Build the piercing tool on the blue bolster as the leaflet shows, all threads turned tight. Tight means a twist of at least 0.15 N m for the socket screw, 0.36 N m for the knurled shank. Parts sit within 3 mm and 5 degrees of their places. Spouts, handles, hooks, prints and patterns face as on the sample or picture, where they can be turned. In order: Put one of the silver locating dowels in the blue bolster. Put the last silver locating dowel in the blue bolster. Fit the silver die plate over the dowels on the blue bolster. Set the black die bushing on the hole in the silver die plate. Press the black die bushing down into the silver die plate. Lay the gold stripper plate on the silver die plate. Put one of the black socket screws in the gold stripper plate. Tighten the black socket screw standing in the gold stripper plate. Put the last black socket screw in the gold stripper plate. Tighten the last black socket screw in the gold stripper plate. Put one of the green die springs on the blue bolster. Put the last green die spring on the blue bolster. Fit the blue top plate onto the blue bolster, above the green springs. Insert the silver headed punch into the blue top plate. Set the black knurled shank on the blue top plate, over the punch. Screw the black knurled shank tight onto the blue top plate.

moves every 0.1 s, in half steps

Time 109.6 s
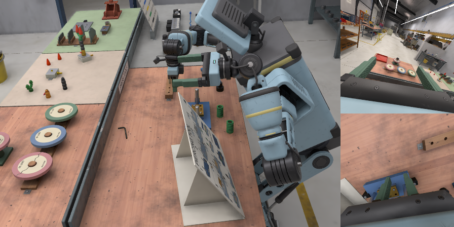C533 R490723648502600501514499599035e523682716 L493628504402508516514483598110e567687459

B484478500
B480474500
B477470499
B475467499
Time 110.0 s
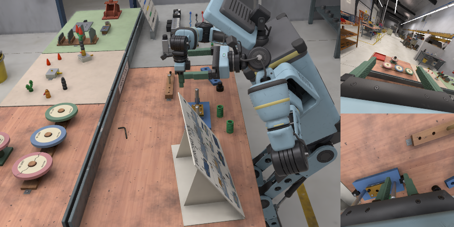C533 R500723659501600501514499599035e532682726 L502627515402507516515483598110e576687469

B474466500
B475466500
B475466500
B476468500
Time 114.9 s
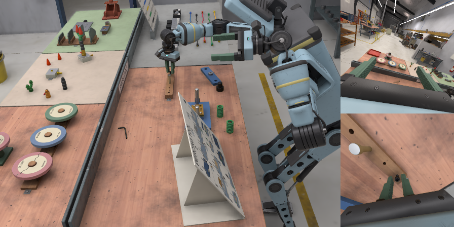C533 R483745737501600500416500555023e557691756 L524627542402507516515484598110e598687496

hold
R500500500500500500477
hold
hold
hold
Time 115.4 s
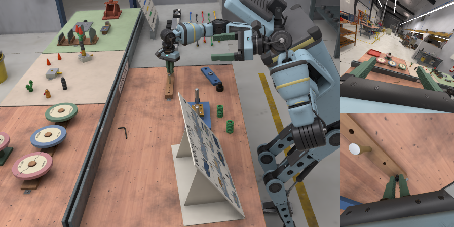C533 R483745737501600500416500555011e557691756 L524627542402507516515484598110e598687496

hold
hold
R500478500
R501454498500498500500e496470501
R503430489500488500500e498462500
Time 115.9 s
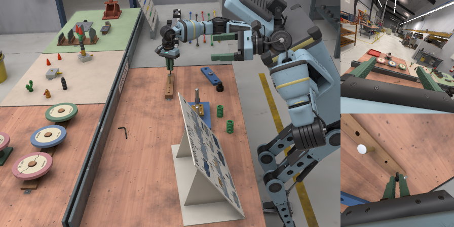C533 R483739736501600501415500553011e557688757 L523627542402507516515484598110e598687496

R510420475500476500500
R518428448500468502500
R524442426501464506500
R527452414502464508500
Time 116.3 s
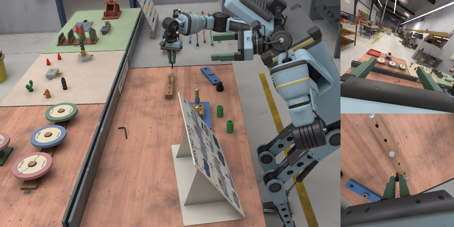C533 R487724724497600501405497531011e557682757 L524627542402507516515484598110e598687496

R528456410502464510500
R528460408503464512500
R530464408501466512500
R530466408501466510500
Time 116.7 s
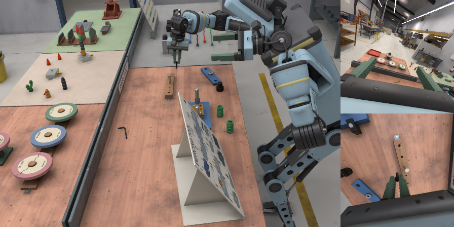C533 R494716704488599501401488505011e555679754 L524627542402507516515484598110e598687496

R531470405500464508500
R532476401501462504500
R534480398500462502500e472482454
R536484398501464498500
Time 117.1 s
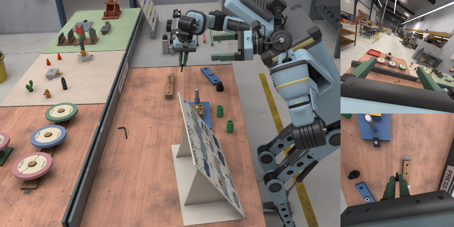C533 R501710682485599498404485477011e550676747 L524627542402507516515484598110e598687496

R537488402503464495500
R537494402502464493500
R537498404504464491500
R537504404505464488500e474480422
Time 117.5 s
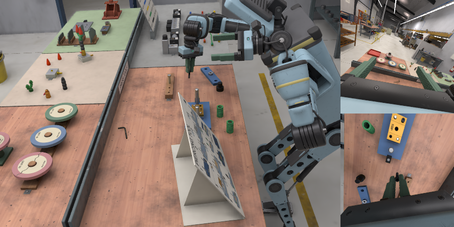C533 R509709660492600498413492451011e544674732 L524627542402508516515484598110e598687496

R537508404505466486500e480470421
R536514408503466489500
R533522413504464493500
R527542429503464495500
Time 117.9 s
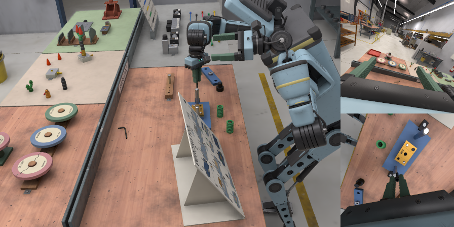C533 R516713641500600500429500429011e540671714 L524627542402508516515484598110e598687496

R520558447501464498500
R511568470500470498500
R505570486500478500500
R501554496498488500500
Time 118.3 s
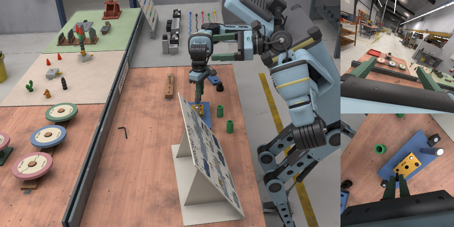C533 R519728635501600501445501417011e538678708 L524627542402508516515484598110e598687496

R502534500
R500516502500500500500
hold
hold
R500508500
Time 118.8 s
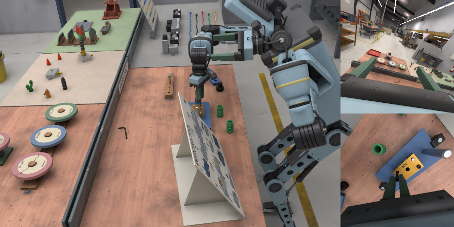C533 R519731635501600500445501416011e538681709 L524627542402507516515484598110e598687496

R500516498
R500522498
R498524500
R499524502
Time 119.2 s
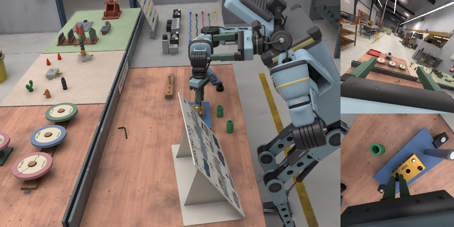C533 R518735635501600500445501416011e538683709 L524627542402507516515484598110e598687496

R500524502
R502522500
R500518498
R500510500
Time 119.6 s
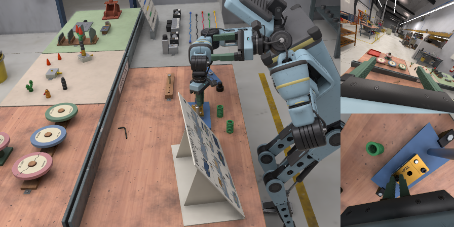C533 R519740635501600501445501416011e538686709 L524627542402507516515484598110e598687496

R500504498498500499500
hold
hold
R500504498500544500500
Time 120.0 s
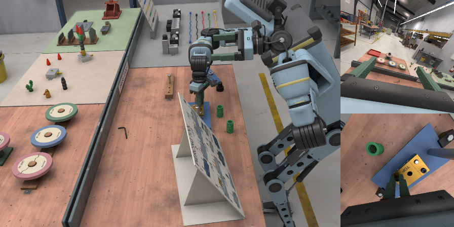C533 R519740635501600500445501416011e538686709 L524627542402507516515484598110e598687496

R500504498500590500500
R500504498500608500500
R500504498500608500500
R500504498500608500500
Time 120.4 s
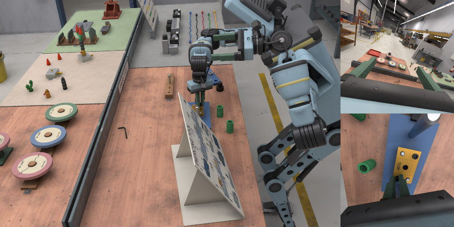C533 R519740635501600500404501473011e538686709 L524627542402507516515484598110e598687496

R500504500500610500500e500498500
R500504500500610500500
R500504500500610498500
R500504500500610498500
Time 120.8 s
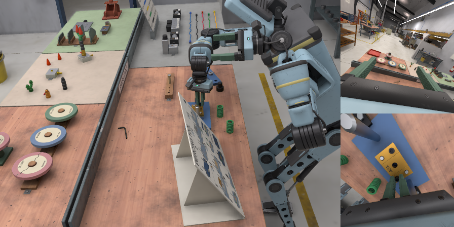C533 R518740635501600500415501552011e538686709 L524627542402507516515484598110e597687496

R500504500501610498500
R500504500501608498500
R500504498500608500500
R500504500500610500500
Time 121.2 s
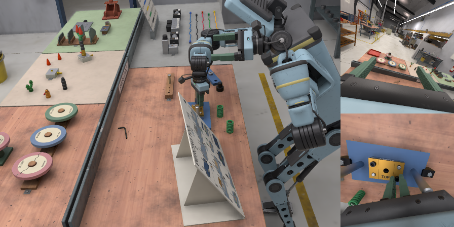C533 R518740635501600500479500598011e538687709 L524627542402507516515484598110e597687496

R500504500500610498500
R500504500501610498500
R500504498501610498500e500496498
R501504498502608500500
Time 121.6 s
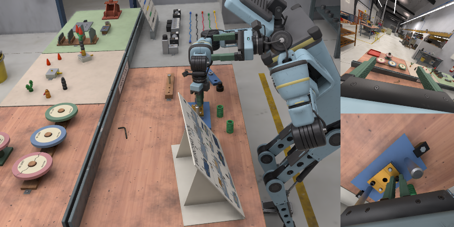C533 R518740635501600500557500582011e538687709 L524627542402507516515484598110e598687496

R501504498502608500500
R500504498500610498500
R500504498500602498500
R500504498500564498500
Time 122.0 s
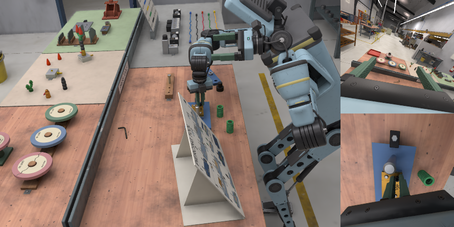C533 R518740635501600500598499518011e538688709 L524627542402507516515484598110e598687496

hold
hold
hold
R500500500500500500500
hold
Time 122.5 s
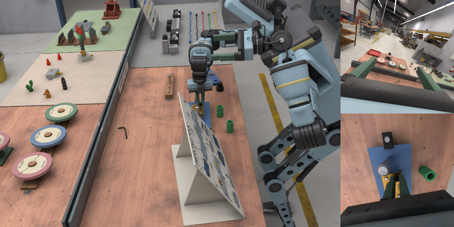C533 R519740635501600500600499508011e538688709 L524627542402507516515484598110e598687496

hold
hold
R500502498500498500510
R500504498500490500507
R498502499500452500500
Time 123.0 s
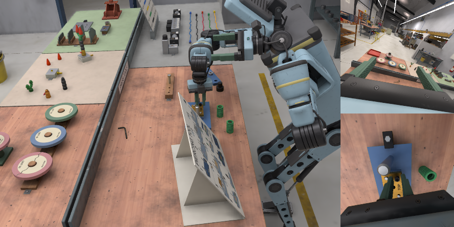C533 R518740635501600500599499511018e538688709 L524627542402507516515484598110e598687496

R498500500500412500500
R500498500500394500500
R500500500500390500500
R500500500498390500500
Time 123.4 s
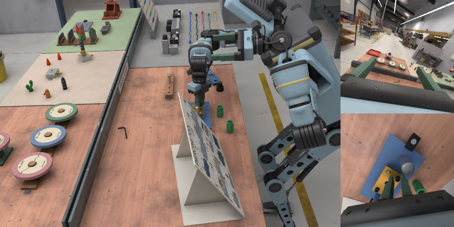C533 R518740635501600500566499575018e538687709 L524627542402507516515484598110e598687496

R500500500498390500500
R500498500500390500500
R500498500500390500500
R500500500498390500500
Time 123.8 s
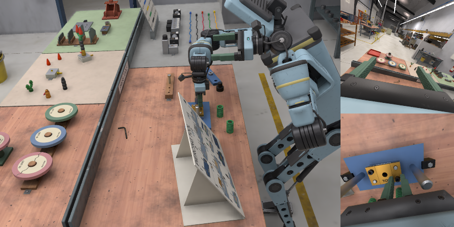C533 R518740635501600500490500599018e538687709 L524627542402507516515484598110e598687496

R500500500498390500500
R500500500498390500500
R500500500498390500500
R500500500500390500500
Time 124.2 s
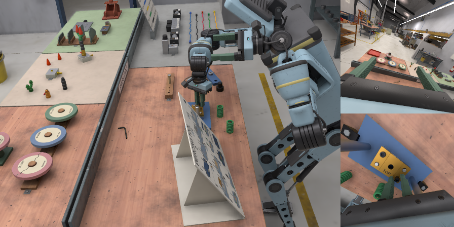C533 R518740635501600500420501559018e538687709 L524627542402507516515484598110e598687496

R500500500500390502500
R500498500499390502500
R500498500498390500500
R500498500500390500500
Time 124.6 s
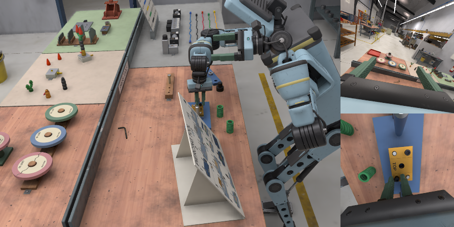C533 R518740635501600500402501481018e538687709 L524627542402507516515484598110e598687496

R500500500500390500500e500490500
R500500500500390500500
R500500500500390500500
R500500500498390500500
